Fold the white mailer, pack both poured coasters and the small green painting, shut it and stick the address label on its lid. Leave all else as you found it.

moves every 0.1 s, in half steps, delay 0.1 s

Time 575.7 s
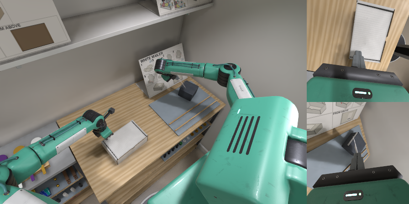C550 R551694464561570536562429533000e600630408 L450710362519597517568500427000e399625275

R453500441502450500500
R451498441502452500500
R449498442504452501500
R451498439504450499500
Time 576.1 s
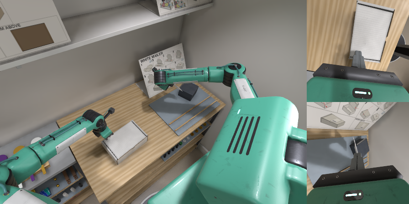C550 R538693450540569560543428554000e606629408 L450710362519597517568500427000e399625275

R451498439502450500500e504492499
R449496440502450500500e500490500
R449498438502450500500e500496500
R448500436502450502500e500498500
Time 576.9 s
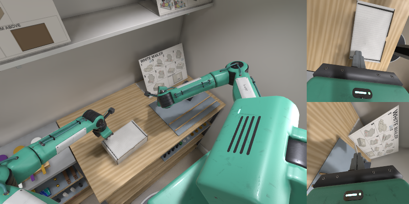C550 R517693425490566574497425566000e608626408 L450710362519597517568500427000e399625275

R448498432502450502500
R450498432502450502500
R452498431504450499500e492494501
R451498429504450499500e486488502
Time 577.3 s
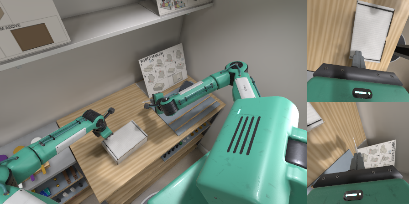C550 R504693408459564565471423557000e607626408 L450710362519597517568500427000e399625275

R449498428502448500500
R451498429502450502500
R453498427502450502500
R453498425502448500500
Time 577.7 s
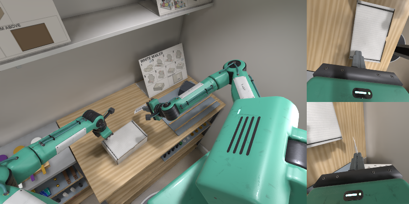C550 R493693393437563546452422540000e604625408 L450710362519597517568500427000e399625275

R453496427504450499500e472484503
R455498427504450501500e470482503
R455498425502450502500e464480502
R455498427502450500500e460480503
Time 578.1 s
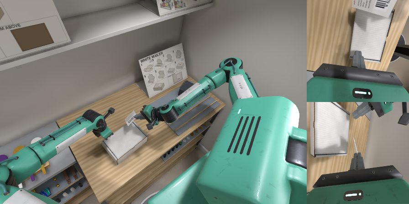C550 R482692377424562521441421518000e598622409 L450710362519597517568500427000e399625275

R457502428502452500500e453482500
R465520439502468500500e449504501
R476538455500486500500e457532497
R488538476e473538497
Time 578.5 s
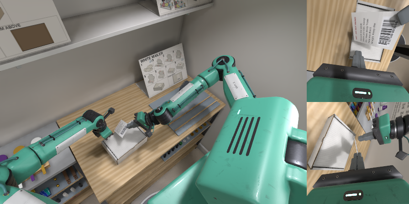C550 R475696365421562503438421502000e590620409 L450710362519597517568500427000e399625275

R497526492
R504516497
hold
hold
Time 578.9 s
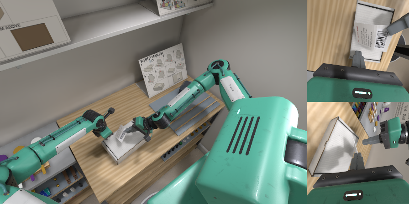C550 R474701363421562502438421502000e587627409 L450710362519597517568500427000e399625275

hold
hold
hold
R500498502 L502498498
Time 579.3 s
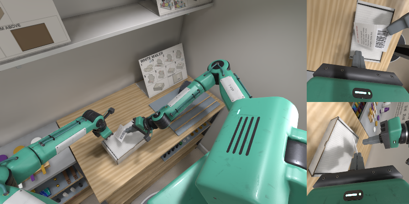C550 R474701363421562502438421502000e587627409 L449710362519597517568500427000e399625275

hold
R502498500
hold
hold
R514502512
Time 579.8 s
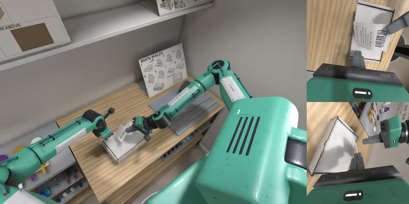C550 R474701363421562502438421502000e587627409 L449710362519597517568500427000e399625274

R526508524
R531520517
R529530503
R527534493
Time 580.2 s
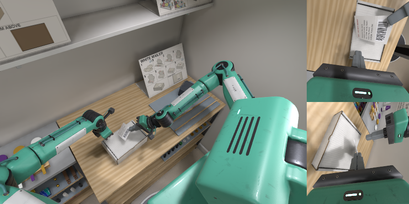C550 R480705367421562502438421502000e594630409 L450710362519597517568500427000e399625274

R525534492 L504502501
R523536490 L522514512498500502500
R521540490 L541528527497500505500
R517538493 L550534534495500505500
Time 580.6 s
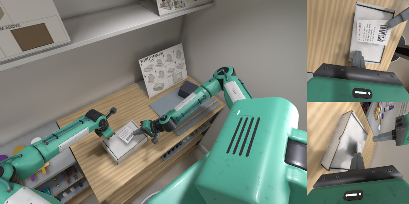C550 R484714365421562502438421502000e598638408 L454713365517597516568500427000e402627280

R513532494 L553536536495500507500
R507524493 L550534534497498507500e542516568
R505518493 L548534530497498505500
L527534518
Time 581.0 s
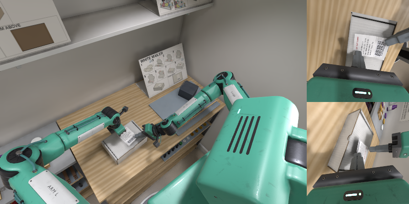C550 R486720364421562502439421502000e600643406 L465721373513598513569500427000e410631294

R500502498 L509532505
L500518498500500500500
hold
hold
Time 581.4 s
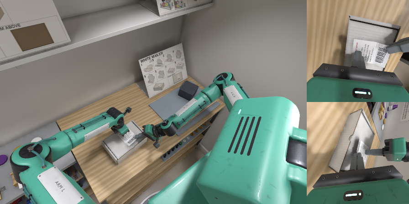C550 R486720364421562503438421502000e600644406 L466725374513598512569500427000e412634296

R500496498500498500517
R502494498
R514496498500500500500
R533496500e528492499
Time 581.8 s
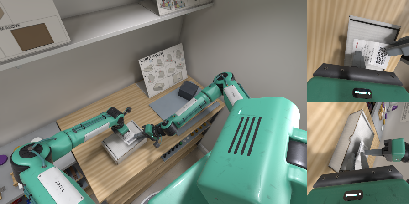C550 R487720364421562502438421502017e601643406 L466725374513598512569500427000e412634296

R557492502e550484497
R575484509 L501506496
R573468522 L503490493
R563452534500500500540 L508474488500500500528
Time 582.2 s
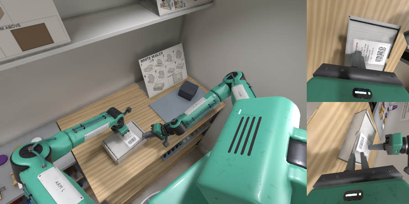C550 R502716367421561502439421502017e616638405 L466724373513599512569500427000e412633296

R555444539500500500540 L525474478
R553442540500500500540 L539486467e500492502
R551442540500500500519 L546494462e503492506
R547446537 L543498466
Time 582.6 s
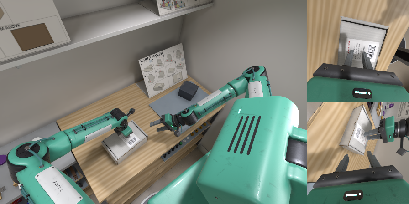C550 R512705375421561502439421502069e630627402 L472721369512598512569500427028e411631295

R528466524 L527512479
L509526490
R498500498 L499528496
L498520498
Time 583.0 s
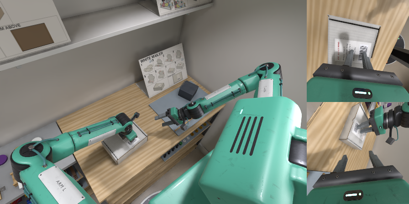C550 R517700379421561502439421502070e638618398 L477725365513598512569500427027e412633296

L499512496
hold
hold
hold
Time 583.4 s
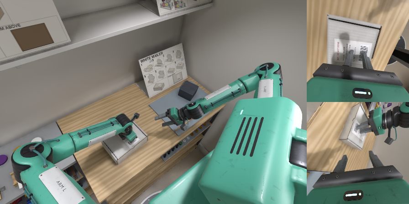C550 R518700379421561502439421502070e638619398 L477725365512598513569501427028e412633296

hold
hold
hold
R498498498
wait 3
L499478496
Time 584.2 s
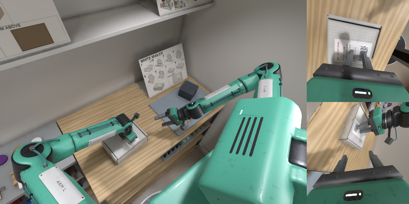C550 R517700379421561502439421502070e638618398 L477725365512598513569501427028e412633296

L497446492500500498540e488468490
L491426481500500498540e478452477
L484426464500500500530
L476436453
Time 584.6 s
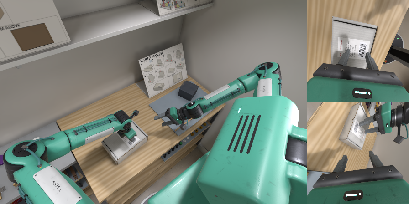C550 R517700379421561502439421502070e638619398 L476714363513598512569500428070e408625292

L471442448
L468448445
L471454448
L482470467
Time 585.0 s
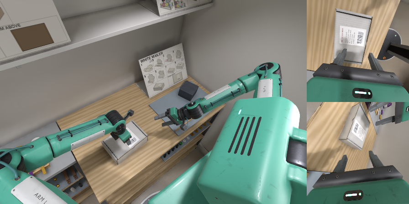C550 R517700379421561502439421502070e638618398 L469702352512598513569501428070e401618279

hold
hold
hold
hold
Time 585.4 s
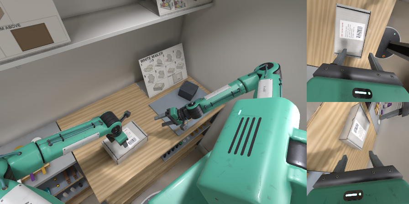C550 R517700379421561502439421502070e638618398 L468699349513598512569500427070e400617278

hold
hold
hold
hold
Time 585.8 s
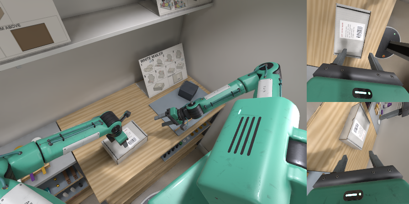C550 R517700379421561502439421502070e638618398 L468699349513598512569500427070e400617278

hold
hold
hold
hold
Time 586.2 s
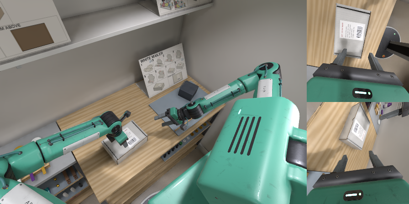C550 R517700379421561502439421502070e638619398 L468699349513598512569500427070e400617278

hold
hold
hold
hold
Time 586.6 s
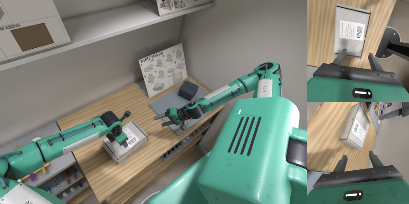C550 R517700379421561502439421502070e638619398 L468699349513598512569500427070e400617278

done
